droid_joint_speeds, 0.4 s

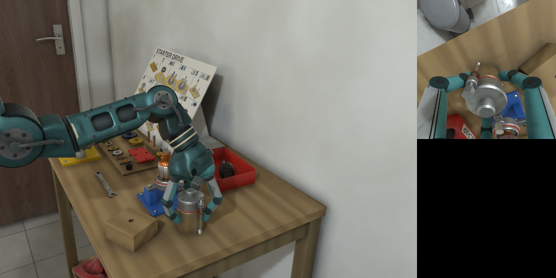R joints 4 25 76 -32 -76 -127, 557 -91 38, -1 0 -100, -55 83 0, 51, tips 0 -34 152, 30 17 152, -30 17 152. Torso joints 715. Base. Camera 187 -659 494, 54 75 -39, 81 -58 2

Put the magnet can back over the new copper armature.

[0.00, 0.00, 0.02, 0.00, -0.02, -0.01, 0.75, 0.000, 0.002, -0.001, -0.003, -0.002, -0.002, 0.003, -0.002, -0.001, 0.000, 0.000, 0.000, 0.000]
